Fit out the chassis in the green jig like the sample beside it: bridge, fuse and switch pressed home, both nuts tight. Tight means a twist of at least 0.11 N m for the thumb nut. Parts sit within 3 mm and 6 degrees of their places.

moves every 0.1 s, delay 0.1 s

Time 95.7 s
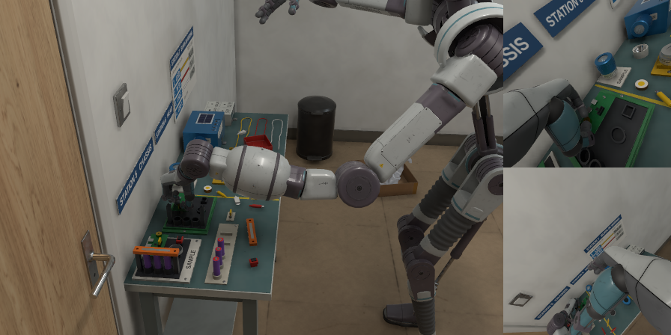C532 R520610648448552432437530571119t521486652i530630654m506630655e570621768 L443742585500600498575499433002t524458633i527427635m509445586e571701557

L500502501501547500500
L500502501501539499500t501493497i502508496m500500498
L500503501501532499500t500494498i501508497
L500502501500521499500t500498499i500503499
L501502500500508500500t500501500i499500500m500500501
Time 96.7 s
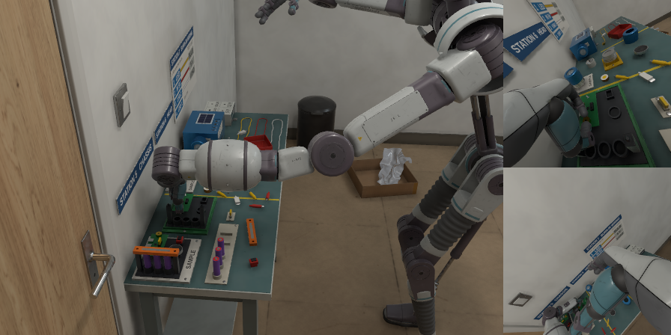C532 R519610648448552432437530571119t521486652i530630654m506630655e570621768 L443743585501600498525498403004t524460633i527426636m509445583e556683561

L501500500501449502500m500501506e546559516
L501499498500447501500m500500507
L501499498500446501500t500495500i500505500m500500508e535539521
L501501500500446502500i500505500
L501501500499448502500i501505500
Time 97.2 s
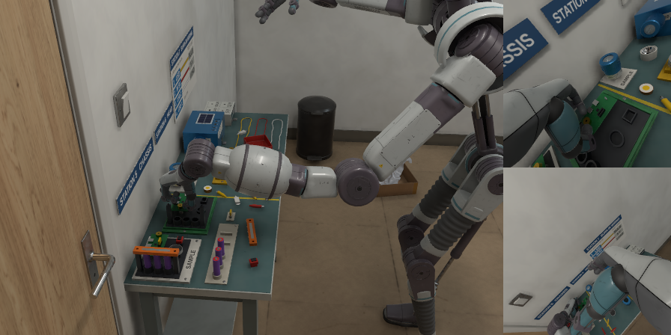C532 R519610648448552432437530571119t521486652i530630654m506630655e570620768 L444742584501600499590499456011t524464634i526419636m509446590e575708566

L501499500499452501500i501505500e511513520
L500498500499462501500i501505500e503504508
L500500499498479501500t500498500i500505500
L500501500499499501500t500497500i500505500
L499501501499520500500t500499499i500502499m500500499
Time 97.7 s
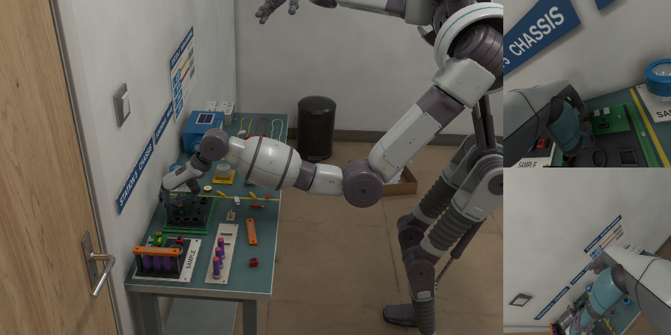C532 R519610648448552432437530571119t521486652i530630654m506630655e570621768 L444742584500600500597500525002t524459634i527427636m509446593e580714575

L499502500499536499500t501497498i501503497m500500497
L499502500500546499500t500495498i501506497m500500496
L499502500501551500500m500500496
L499502501502552500500t500495498m500500496
L499502501501552499500t500494498i501507497m500500496
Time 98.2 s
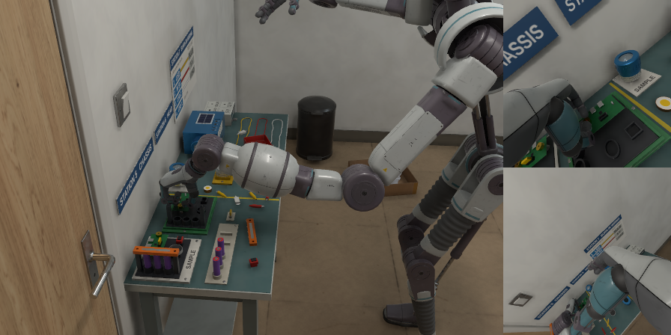C532 R520610648448552432437530571119t521486652i530630654m506630655e570621768 L444742585500600498594499467002t524459633i527428636m509446589e577709562

L499503501501552499500i501508496m500500496
L499503501501552499500t500493497m500500496
L500503501501548499500
L500503501501540499500t501492497i502509496m500499497
L500503501501534499500
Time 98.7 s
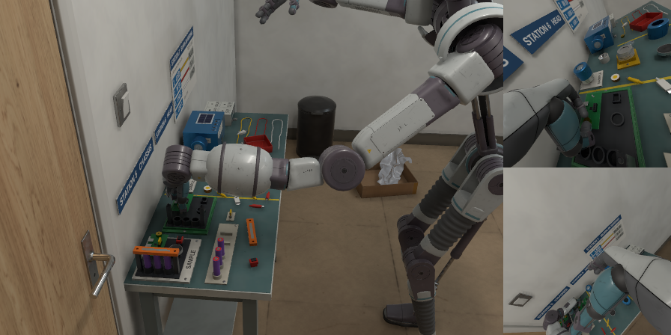C532 R520610648448552432437530572119t521486652i530630654m506630655e570621768 L443743585499600498535499406002t524459633i527428636m509445583e559688559

L500503500501524499500t500491497i502510496m500499497
hold
hold
hold
hold
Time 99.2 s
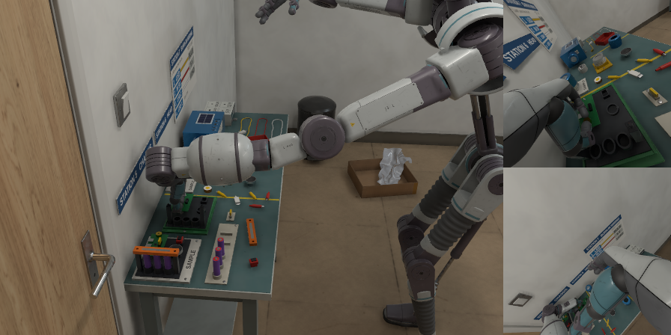C532 R520610648448552432437530571119t521486652i530630654m506630655e570621768 L443743586500600500502500400002t525459633i527428636m509444579e548671566

L500503499t500494498i501507497
L500503499500498500500t500498499i500502499
L499502499500488500500t500501500i500499500
L500501498500478500500
L500500498500469501500t500502500i500499500
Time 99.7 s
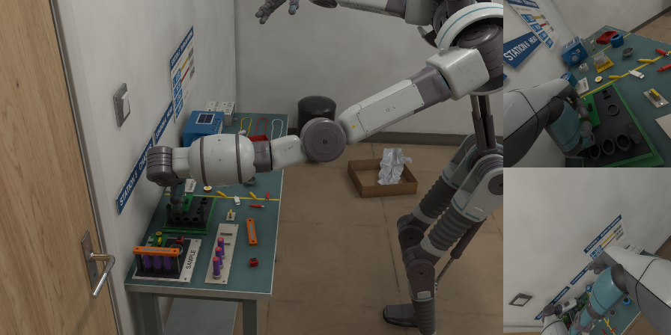C532 R519610648448552432437530571119t521486652i530630654m506630655e570621768 L443743586500600499508499400003t524459633i527428636m509444579e550674565

L500499500501461501500t500502500i500499500e542559495
L500499500501453501500t500504500i499497500e545562513
L501500499501448501500t500507500i499491499m500501504
L501499498500446502500t500501500i500498499m500501514e541547519
L501500499499446502500t500495500i501506499
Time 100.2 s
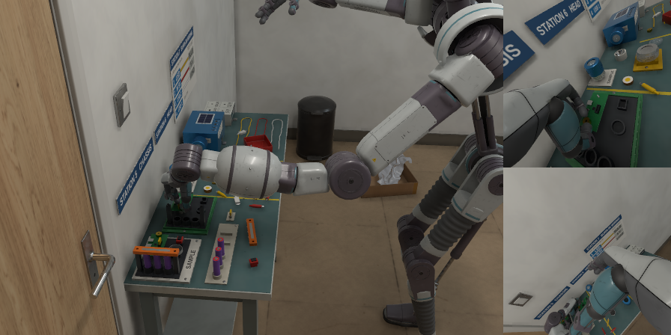C532 R519610648448552432437530571119t521486652i530630654m506630655e570621767 L443743585501600499563499423008t524462633i527424636m509444579e569701564

L501501499499446501500t500495500i500505500
L501501500499449501500t500495500i500505500
L502500500499453501500t500497500i499500500e511512519
L501500501499465502500e505505506
Lt500502500i500501500
